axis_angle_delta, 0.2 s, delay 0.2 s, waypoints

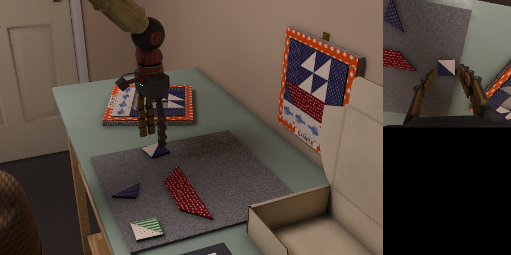R 532 132 63, 2 0 -100, -26 97 -1, 66. Base. Camera 271 -937 653, 29 84 -46, 95 -32 0

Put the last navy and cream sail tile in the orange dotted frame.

position: -0.1 -0.1 -0.5; rotation: 0.11 0.99 0.06 0.1
base: 0.0 0.0 0.0
